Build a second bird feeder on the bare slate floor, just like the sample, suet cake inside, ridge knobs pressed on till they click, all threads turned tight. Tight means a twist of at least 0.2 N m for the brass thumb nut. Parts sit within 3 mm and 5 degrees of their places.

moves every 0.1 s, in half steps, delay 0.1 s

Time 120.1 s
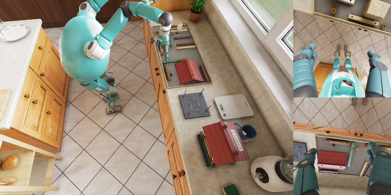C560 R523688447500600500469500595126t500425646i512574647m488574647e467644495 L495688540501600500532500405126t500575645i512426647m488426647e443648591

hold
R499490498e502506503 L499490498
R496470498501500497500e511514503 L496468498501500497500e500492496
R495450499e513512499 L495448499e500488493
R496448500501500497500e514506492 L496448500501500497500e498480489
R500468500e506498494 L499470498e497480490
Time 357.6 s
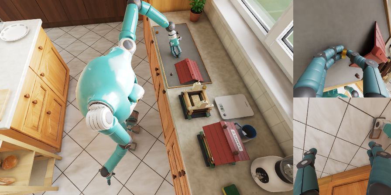C560 R424862274501600500519500598126t500425646i512574647m488574647e461753315 L560734485533585459553447433005t500517645i512496646m488494647e476647515

Lt500495498i500503499m500503498
L500498500t500499500i500501500m500499500
L500496500t500502500i500499500m500498500
L500496500t500503500i500497500m500497500
L500496500t500504500i500496500m500497500
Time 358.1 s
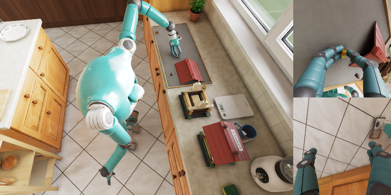C560 R424862274501600500519500598126t500425646i512574647m488574647e461753315 L560734485533585459553447433007t500519645i512495647m488493647e476647515

L500496500t500508500i500487500m500488500
L500496500t500509500i500483500m500485500
L500496500t500505500m500487500
L498496501t500499500i500491500m500490500
L498498504i500493500m500492500
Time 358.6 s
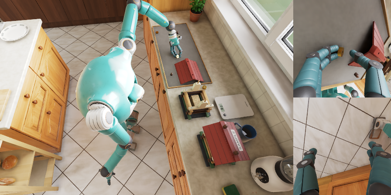C560 R424862274501600500519500598126t500425646i512574647m488574647e461753315 L560733485533585459552447433030t500528645i512481646m488481646e475647515

L496498505i500494501m500493501
L496498505i500494501m500494501
L496498505m500495501
L498498504
L498498504i500497501
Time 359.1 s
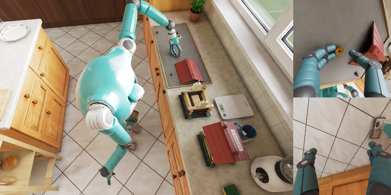C560 R424862274501600500519500598126t500425646i512574647m488574647e461753315 L559732486533585459552447433033t500526645i512475646m488475646e474646515

L496498505
L496498505m500499501
L496494505i500499500m500502500
L496488505i500502500m500503500
L498484504
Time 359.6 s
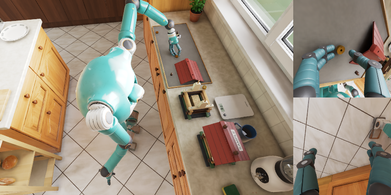C560 R424862274501600500519500598126t500425646i512574647m488574647e461753315 L558731487533585459553447433035t500526645i512473647m488473647e473646515

L499490503i500503500m500502500
hold
L500500500
hold
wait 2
L502488496511500510500t500498499i500503499m500502499
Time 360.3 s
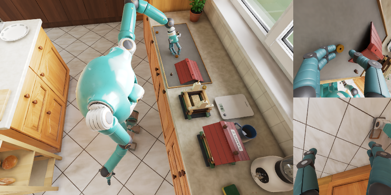C560 R424862274501600500519500598126t500425646i512574647m488574647e461753315 L557729488533585459552447433032t500526645i512476647m488476647e472645515

L503478494525498523500t500494499i500505499m500505499
L504482491539496535500t500499500i500502500m500502500
L505492493548494542500i500499501m500499501
L511494491546494538500i500498501
L514490487535496528500i500498500m500499500
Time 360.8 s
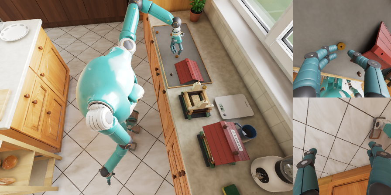C560 R424862274501600500519500598126t500425646i512574647m488574647e461753315 L557726487513598484563479425027t500523645i512479647m488478646e481647514

L508492490518498515500
L502496496506500506500
hold
hold
hold
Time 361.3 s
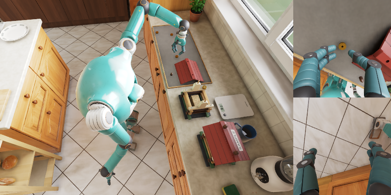C560 R424862274501600500519500598126t500425646i512574647m488574647e461753315 L559724486500600500566500425029t500524645i512477647m488477647e491650512

hold
L499502498
L497504499
hold
L500500500
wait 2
L500516500
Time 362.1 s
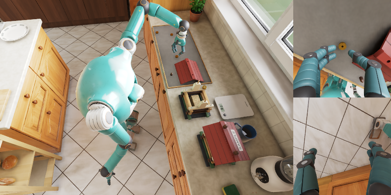C560 R424862274501600500519500598126t500425646i512574647m488574647e461753315 L559725486500600500566500425029t500524645i512477647m488477647e491650512

L502532499499500498500
L502538499
L500532500
L500526500
L500518500
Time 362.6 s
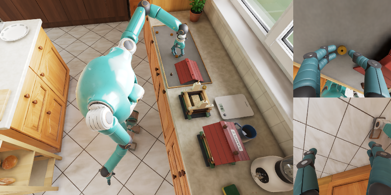C560 R424862274501600500519500598126t500425646i512574647m488574647e461753315 L559732486500600500566500425029t500524645i512477647m488477647e492652512

L500510500
hold
hold
L500500500
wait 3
L501498502
hold
hold
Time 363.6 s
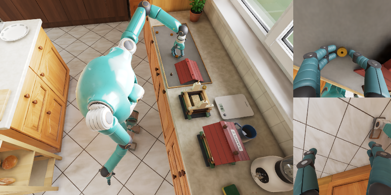C560 R424862274501600500519500598126t500425646i512574647m488574647e461753315 L559734486500600500566500425029t500524645i512477647m488477647e493653512

hold
Lt500496500i500505500m500505500
hold
Lt500496500i500505500m500505500
Lt500496500i500506500m500505500
Lt500496500i500505500m500505500
Lt500501500i500502500m500501500
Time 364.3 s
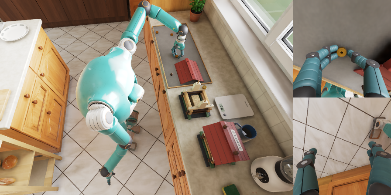C560 R424862274501600500519500598126t500425646i512574647m488574647e461753315 L559734486500600500566500425020t500520645i512482647m488482647e493653512

Lt500496499i500503499m500503499
Lt500492497i500506498m500505498
Lt500488496i500508497m500508497
hold
L499490498t500489496i500509497m500509497
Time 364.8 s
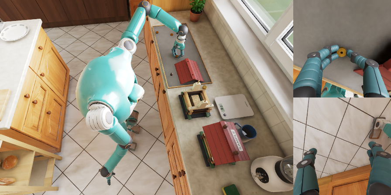C560 R424862274501600500519500598126t500425646i512574647m488574647e461753315 L559734486500600500566500425017t500518645i512484647m488484647e493653512

L501472497
L507450484t500493498i500506498m500506498
L515434466500498500500
L525422444500494500500
L533416430501492502500
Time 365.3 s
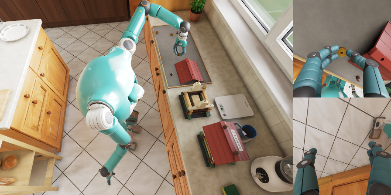C560 R424862274501600500519500598126t500425646i512574647m488574647e461753315 L561722481501600500567499425017t500519645i512484647m488484647e493651512

Re500500500 L535416417501492502500e560498472
L534420408500492500500e565494464
L528426400500492500500e570492457
L522436395500492500500
L519446389500492500500
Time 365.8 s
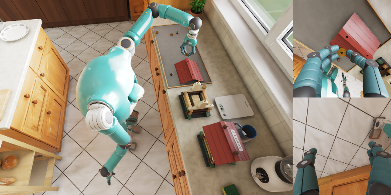C560 R424862274501600500519500598126t500425646i512574647m488574647e461753315 L569700456500600500572500431017t500519645i512484647m488484647e509651504

L513454384500492500500
L505460381500492500500
L497468379498492501500
L488478377498492501500e555484424
L481488377500492500500e548482423
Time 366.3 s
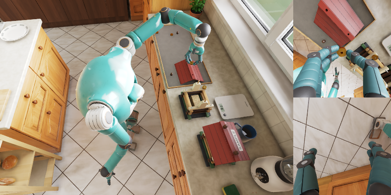C560 R424862274500600500519500598126t500425646i512574647m488574647e461753315 L570689424500600500577500437017t500519645i512484647m488484647e527649486

L475502378500492500500
L467514380500494500500
L466528390500494500500
L468538405498494501500
L476544431498494501500
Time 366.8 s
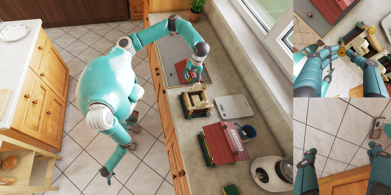C560 R424862274501600500519500598126t500425646i512574647m488574647e462753315 L562693392500600501581500442017t500519645i512484647m488484647e538647464

L487546461
L494536485
L498518497
hold
hold
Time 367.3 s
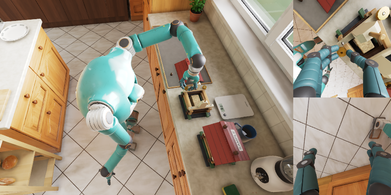C560 R424862274501600500519500598126t500425646i512574647m488574647e462753315 L559701385500600500583500444017t500519645i512484647m488484647e541651457

L504504507
L510508513
L510510513
L508508509
L505508504
L503508501
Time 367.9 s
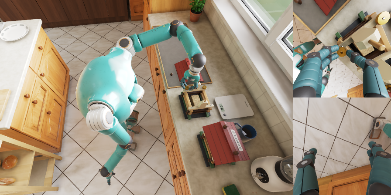C560 R424862274501600500519500598126t500425646i512574647m488574647e462753315 L561703387500600500583500444017t500519645i512484647m488484647e541652459

L500508500
L500508500
L500510500
L500510500
hold
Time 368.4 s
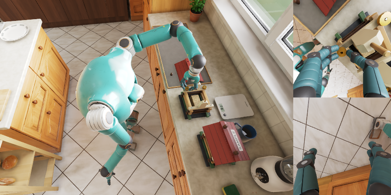C560 R424862274501600500519500598126t500425646i512574647m488574647e462753315 L561706387500600500583500444017t500519645i512484647m488484647e541653459

hold
hold
L500500500
L500502500
L500502500499520498500
L500504500499554498500
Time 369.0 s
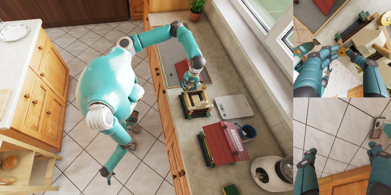C560 R424862274501600500519500598126t500425646i512574647m488574647e462753315 L561706387500600500583500444017t500519645i512484647m488484647e542654459

L500504500500580500500
L500504500500588500500
L501504502500588500500t500491497
L501504502500568500500m500507498
L501502502500534500500t500489496i500507498m500508498
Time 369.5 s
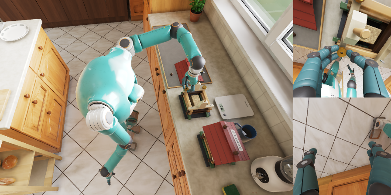C560 R424862274501600500519500598126t500425646i512574647m488574647e462753315 L561707387500600500529500404017t500519645i512485647m488484646e542656459

Lm500508497
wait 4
Lt500494498i500503499m500504499
Lt500499500i500500501m500500501
Lt500502500i500498500m500498500
Lt500503500i500497500m500497500
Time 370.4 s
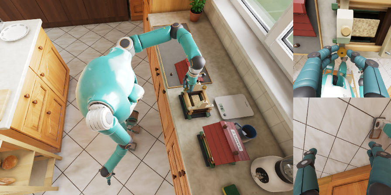C560 R424862274501600500519500598126t500425646i512574647m488574647e462753315 L561707387500600500514500401018t500520646i512484647m488484647e542657459

Lt500503499i500496499m500496499
L500502500t500502500
Li500497500
Lm500498500
L508498507i500498500
